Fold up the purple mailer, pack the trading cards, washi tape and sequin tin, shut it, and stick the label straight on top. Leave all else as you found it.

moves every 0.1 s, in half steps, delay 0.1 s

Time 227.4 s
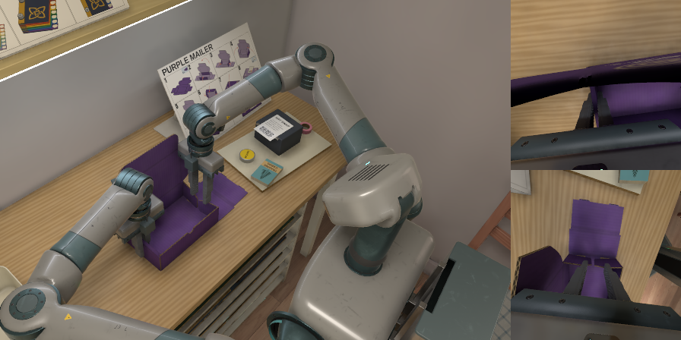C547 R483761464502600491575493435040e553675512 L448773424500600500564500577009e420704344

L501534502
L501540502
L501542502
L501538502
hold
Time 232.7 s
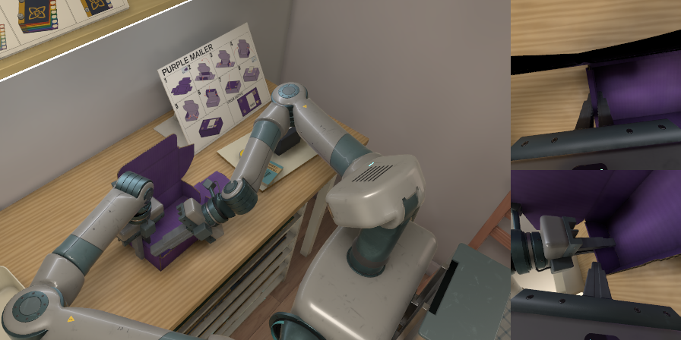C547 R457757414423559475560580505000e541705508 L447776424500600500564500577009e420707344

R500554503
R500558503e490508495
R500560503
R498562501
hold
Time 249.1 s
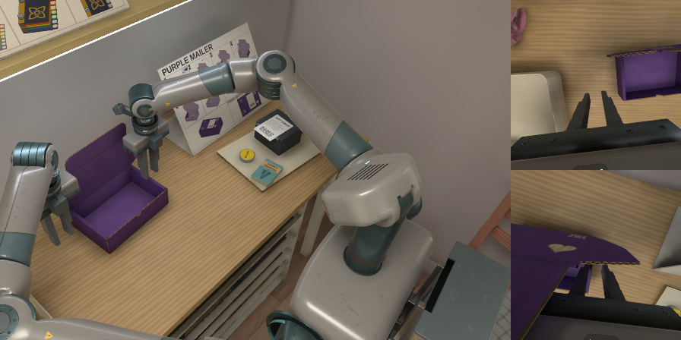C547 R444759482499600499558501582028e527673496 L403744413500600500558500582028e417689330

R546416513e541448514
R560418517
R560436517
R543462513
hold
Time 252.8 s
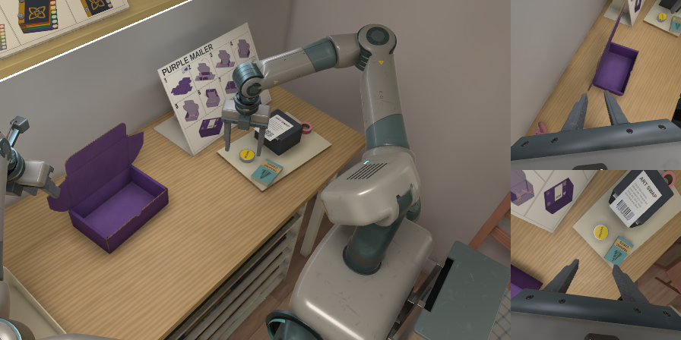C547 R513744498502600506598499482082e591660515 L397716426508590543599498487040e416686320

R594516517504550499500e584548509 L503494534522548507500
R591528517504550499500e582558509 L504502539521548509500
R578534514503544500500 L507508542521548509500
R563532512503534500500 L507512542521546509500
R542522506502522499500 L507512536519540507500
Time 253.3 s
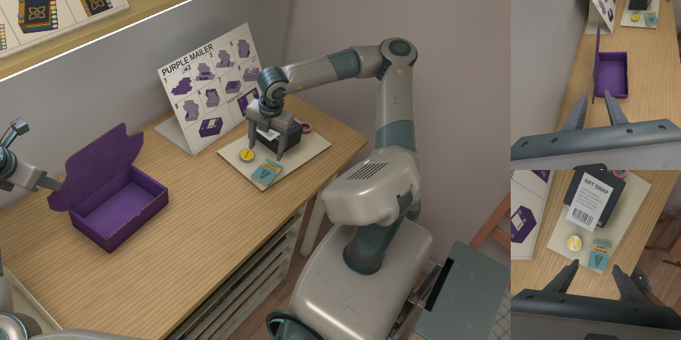C547 R530748501504600507588500452082e608669517 L397716433519584551590506457040e416690325

R523512502 L507508526515532505500
L503506516510522505500
hold
R502498499500500500500
hold
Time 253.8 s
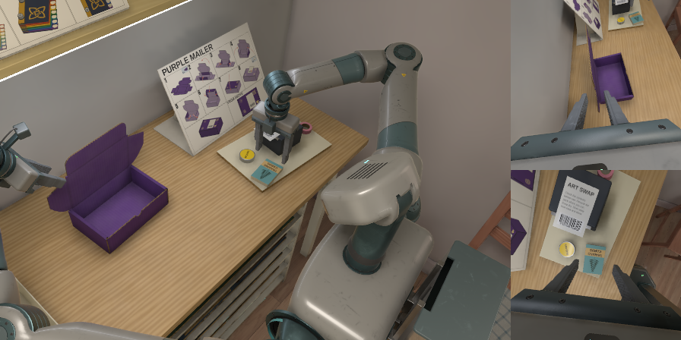C547 R534751502505600507584500446082e613672517 L398718438526580554580513442040e417694330

hold
R500498497
hold
hold
L502498496
R499498496 L500498494
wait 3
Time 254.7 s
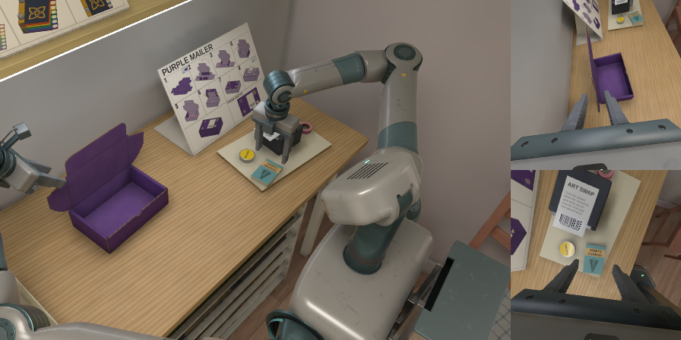C547 R534751502505600507584500446082e613672517 L398718438526580554580513442040e417694330

hold
R502516499
R500538500
R498568501
R495586504e485546513
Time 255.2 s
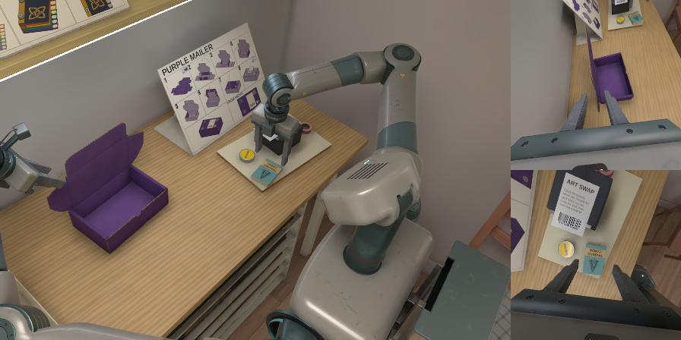C547 R534754502505600507584500446082e612673517 L398718437526580554580513442040e417694330

R497588503
R498580501
R502566499
R502550499
R502532499
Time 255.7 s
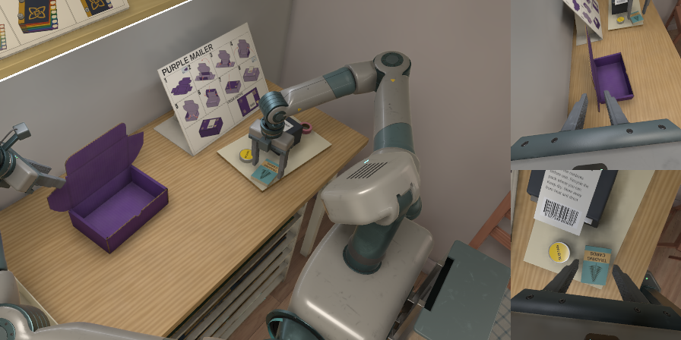C547 R533770503505600507584499446082e609681519 L398718437526580554580513442040e417694330

R500516497
hold
hold
hold
R502498499500500500468
hold
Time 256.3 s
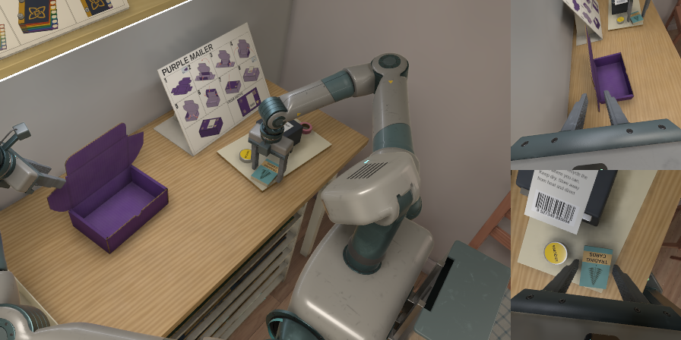C547 R533773503505600507584500446082e609682519 L398718437526580554580513442040e417694330

hold
hold
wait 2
R500472497
R500444497
R500404497e512462492
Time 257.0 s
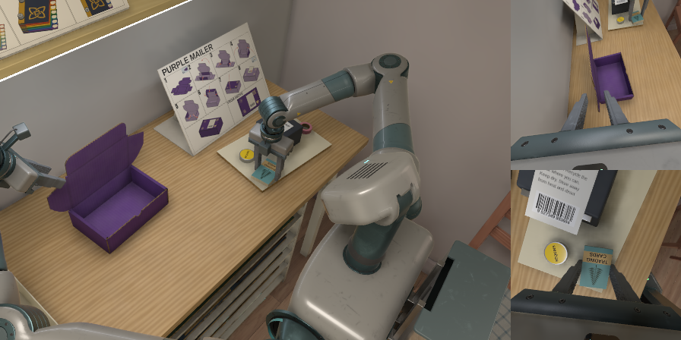C547 R533771503505600507584500446063e609682519 L398718437526580554580513442040e417694330

R499378496
R489362491500494500500
R474364482500488500500
R444394466500476500500
R415430447502464499500e398438498
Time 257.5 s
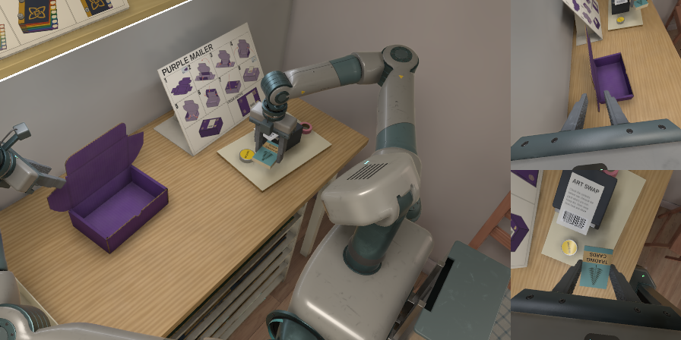C547 R531749502504600507586500449063e611675517 L398718437526580554580513442040e417694330

R392466432502456499500e368444497
R379486424500450500500e356452492
R375496423500448500500e355464488
R375498423498448501500e355474482
R375498423500448503500e357480475
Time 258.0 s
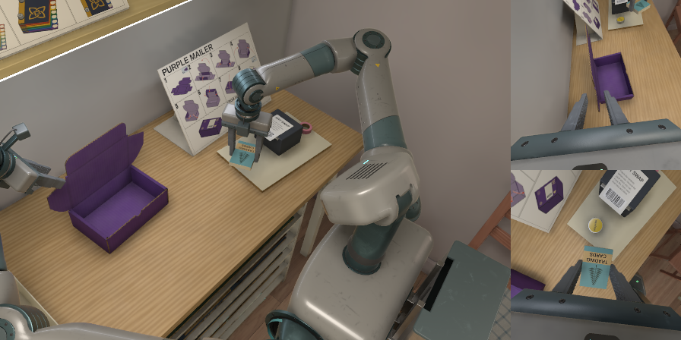C547 R508743488503600509598499480063e583663516 L398718437526580554580513442040e417694330

R375500423500448503500e360486470
R375502423500448503500e361492464
R375500423498448501500e364498459
R375500423498448501500e367500453
R375500423498448501500
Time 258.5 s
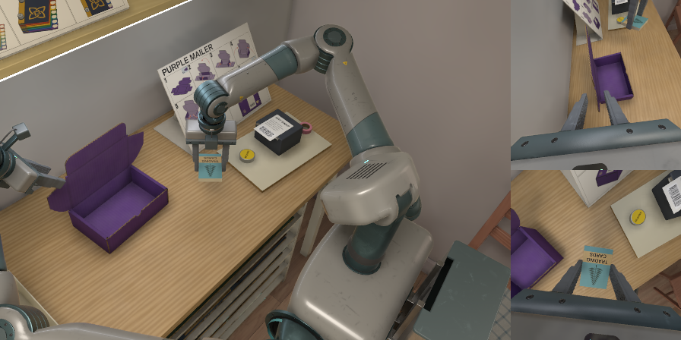C547 R486743475500600509599499511063e562661511 L398718437526580554580513442040e417694330

R377500424501448502500
R377500424501448502500
R377500424500448503500
R375500425500448503500
R377500424500448503500e392520427
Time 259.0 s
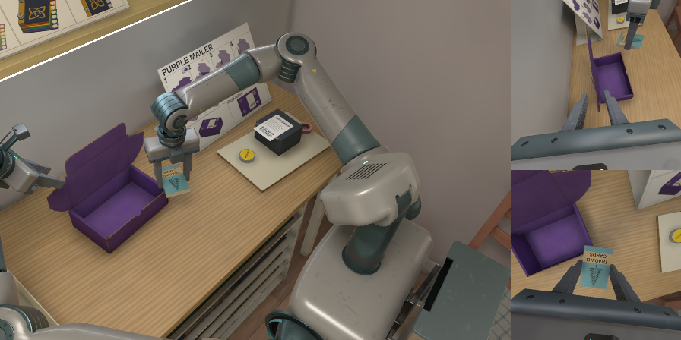C547 R462744461497600508590499544063e538662500 L398718437526580554580513442040e417694330

R375500425500448503500
R375500425500446503500
R376504430501448502500
R381522444501454502500
R386540463501462502500
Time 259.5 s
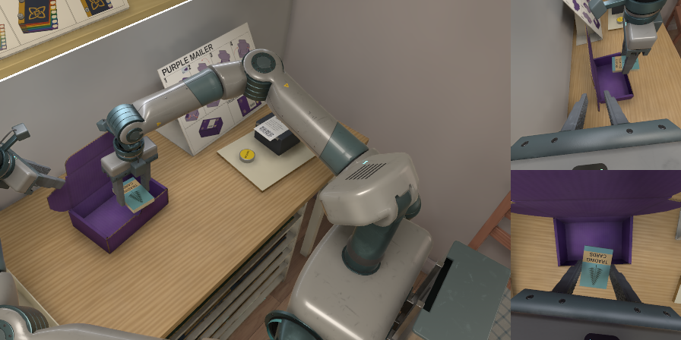C547 R437744447495600506569499572063e518666485 L398718437526580554580513442040e417694330

R410554488500474503500
R436556508500486503500
R465542514
hold
hold
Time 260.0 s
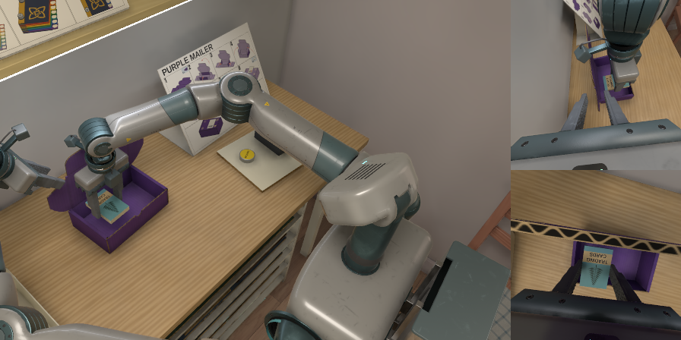C547 R422754445493600505558500581063e505677474 L398718437526580554580513442040e417694330

hold
R501498502
hold
R501502502
R501516502
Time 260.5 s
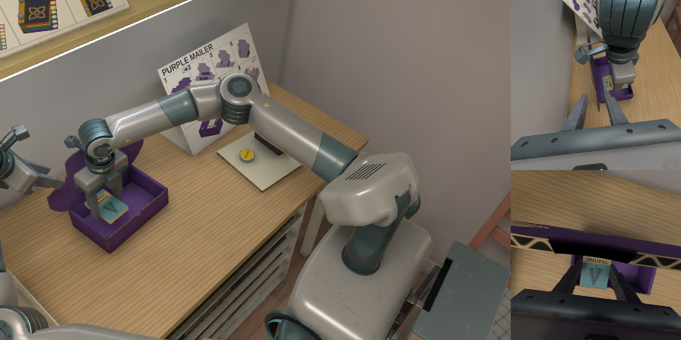C547 R422754446493600505558500581063e505677474 L398718437526580554580513442040e417694330

R500538503
R498564504
R497582505500498500500
R498582504
R498574504
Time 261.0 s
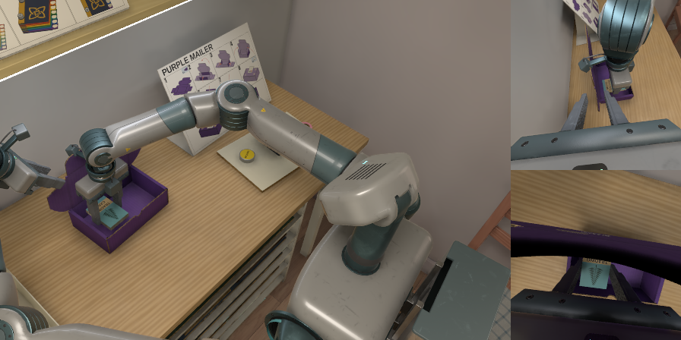C547 R421766446493600505558500582063e504684474 L398718437526580554580513442040e417694330

R500558503
R501546502e493526492
R503528500e495518494
R503514500500500500514e498508494
Re496510495
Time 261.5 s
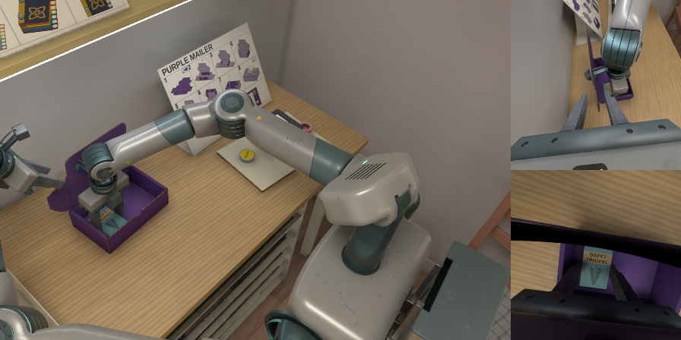C547 R420775447493600505558500582063e503688473 L398718437526580554580513442040e417694330

hold
R503498500
hold
hold
hold
hold
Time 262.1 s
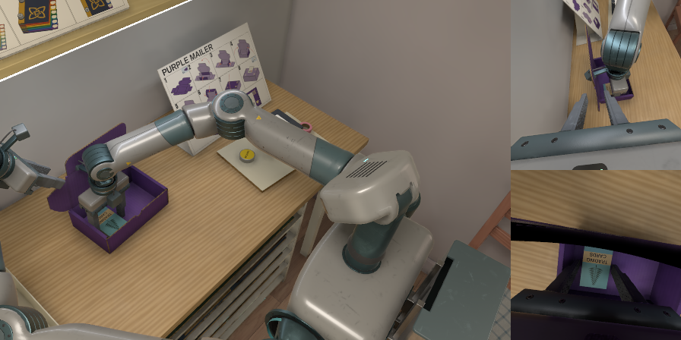C547 R420775447493600505558500582077e503689473 L398718437526580554580513442040e417693330

hold
R504498502
R505496503
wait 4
R509474498
R515446493
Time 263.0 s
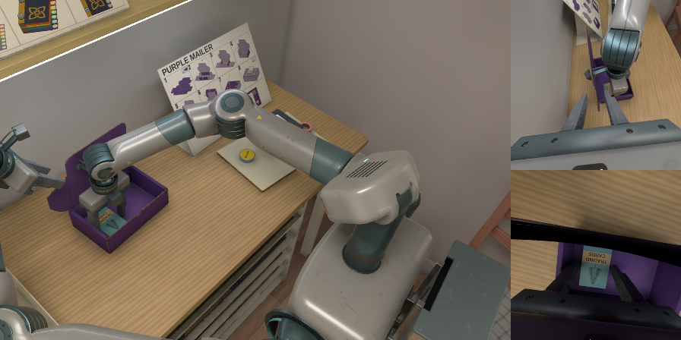C547 R421774447493600505558500582077e503689474 L398718437526580554580513442040e417693330

R522408486
R530382482
R537366481500502500500
R547364491500504500490
R566382515500512500500
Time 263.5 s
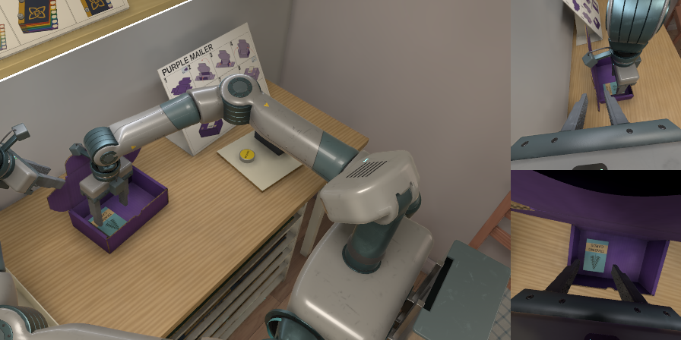C547 R426754444493600506558500581067e507676477 L398718437526580554580513442040e417693330

R585410540500520500500
R601444568499530498500e581456575
R610472585499534498500e592472585
R615490594499536498500e598482587
R616498598499538498500e604488584
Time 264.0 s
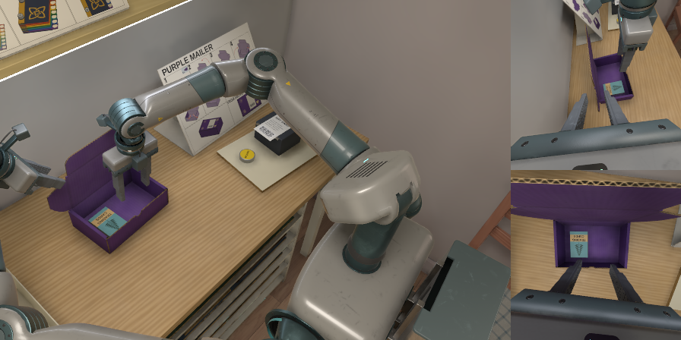C547 R441742454493600506570500572067e519667487 L398718437526580554580513442040e417693330

R617502599500538500500
R617502599500538500500
R616502598499538498500
R615502599499538498500
R615500599499538498500e615504557
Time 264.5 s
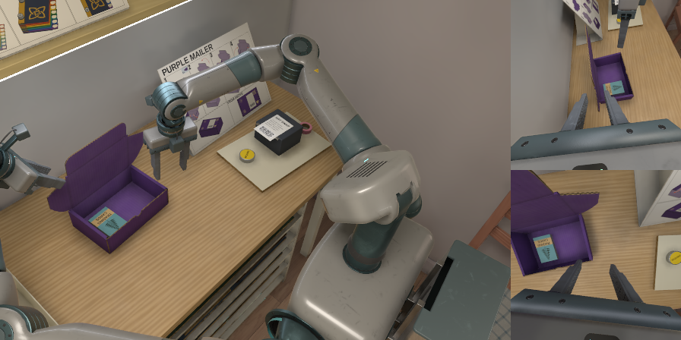C547 R463743473495600507585501552067e541665503 L398718437526580554580513442040e417693330

R615500599502538499500e618504551
R616500598502538499500e617506544
R616502598502538499500e619512540
R615502596499538498500e619514534
R616502598499538498500
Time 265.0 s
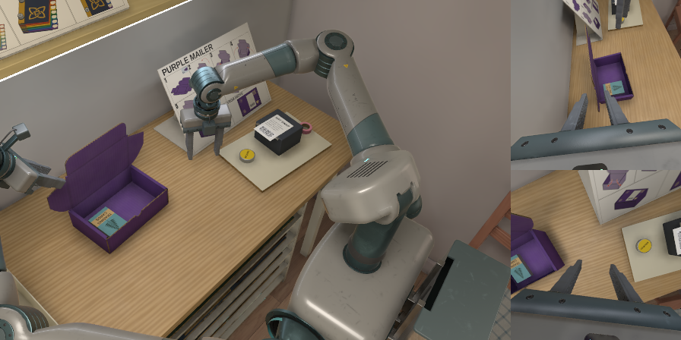C547 R485743492497600509596501529067e565666513 L398718437526580554580513442040e417693330

R615504596499538498500
R615508596502538499500
R612520591502538499500
R608530586502536499500e604536511
R593534571502530499500e586528505
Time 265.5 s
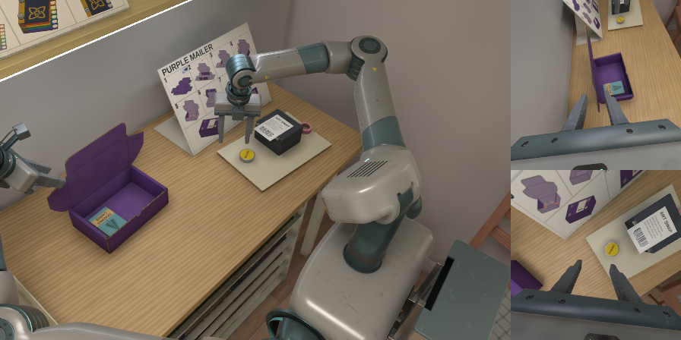C547 R507745510499600509600500504067e589670518 L398718437526580554580513442040e417693330

R574532555502524499500
R547522533
hold
hold
hold
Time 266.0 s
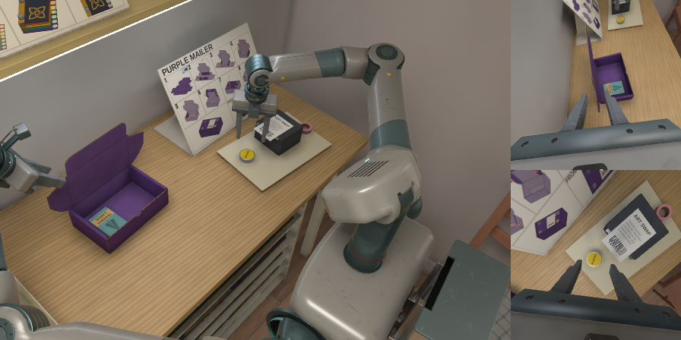C547 R518751519501600509600500491067e602675519 L398718437526580554580513442040e417693330

R503498497
R503498497500500500500
R502500499
R499516498
R496538498
R494566500
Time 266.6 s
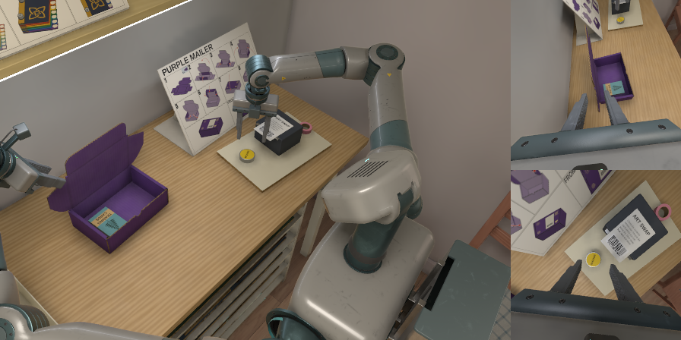C547 R518751520501600509600500491067e603675519 L398718437526580554580513442040e417693330

R494586500
R497588500
R499580498
R502564499
R500550497
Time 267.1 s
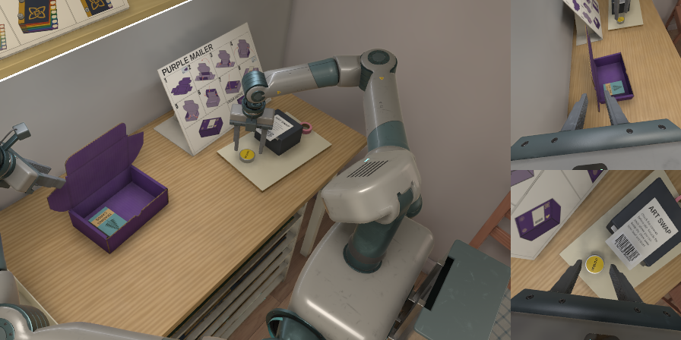C547 R517766520501600509600500491067e600681520 L398718437526580554580513442040e417693330

R502532499e489510502
Re490502501
hold
hold
R500498497
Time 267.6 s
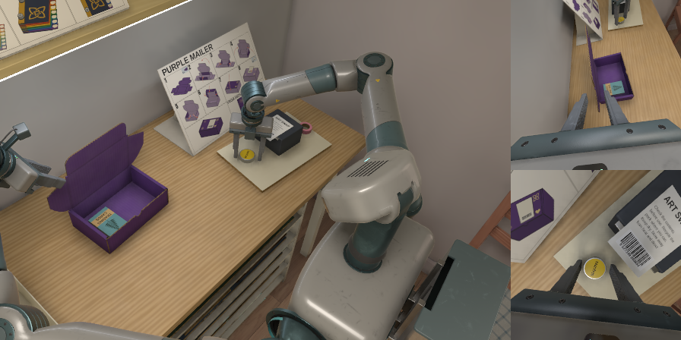C547 R517773520501600509600500491067e599683520 L398718437526580554580513442040e417693330

R500498497500500500469
hold
hold
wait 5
R499498496
hold
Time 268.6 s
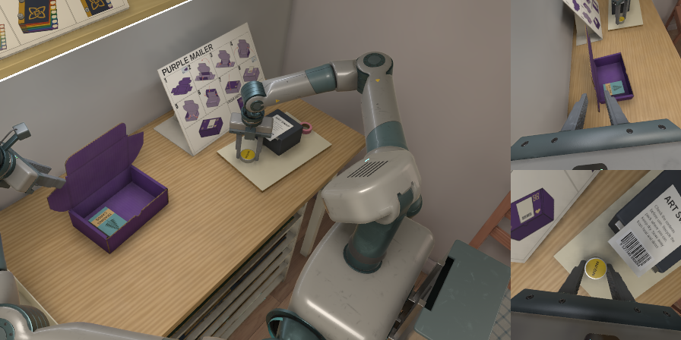C547 R517773520501600509600500491050e599683520 L398718437526580554580513442040e417693330

hold
hold
hold
R500474497
R500446497
R500406497
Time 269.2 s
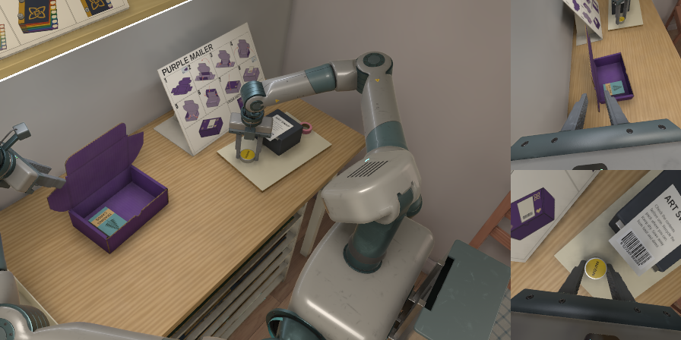C547 R517772520501600509600500491050e599683520 L398718437526580554580513442040e417693330

R502380496
R492364491500496500500e498446491
R479366481500492500500
R450392461500482500500
R422428440503470500500
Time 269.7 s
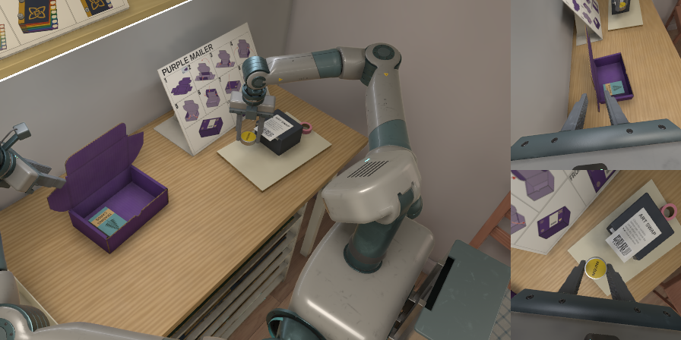C547 R514747518500600509600500494050e599673519 L398718437526580554580513442040e417693330

R398462424503462500500
R386484416503458500500e376470488
R382494412501456502500e372476483
R382498409501456502500e373480478
R382500409503456503500e370486472
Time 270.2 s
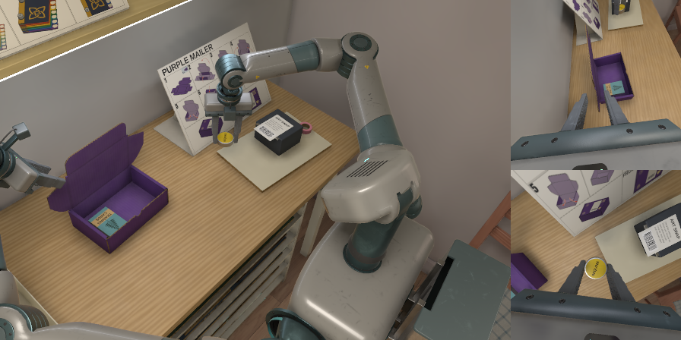C547 R496743505498599510598500518050e582668517 L398718437526580554580513442040e417693330

R382500412503456503500e372492468
R382500412503454503500e372494462
R382500412503454503500e374500458
R382502412501454502500e377502453
R382500412503456503500
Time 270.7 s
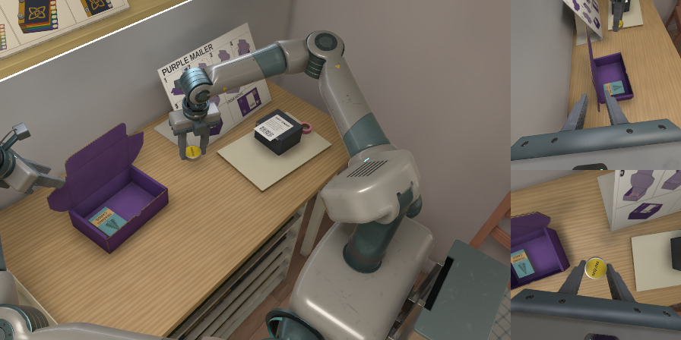C547 R473743488495599510589500546050e558665511 L398718437526580554580513442040e417693330

R382500412503456503500
R382500412503456503500
R382502412503456503500
R383506416501456502500
R384522433501460502500
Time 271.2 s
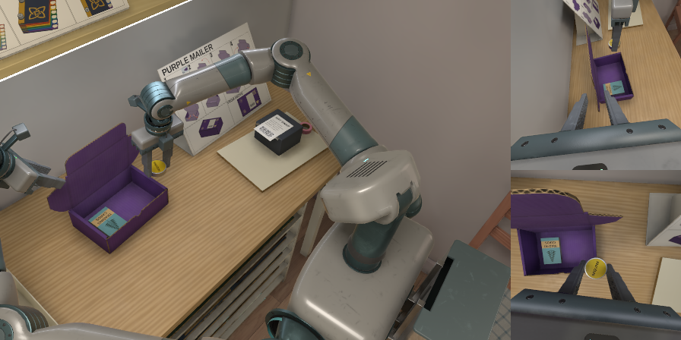C547 R447744470491599509569500572050e531667498 L398718437526580554580513442040e417693330

R393540455501468502500
R413554482501478504500e428546451
R439556503
R467540510
R487522509
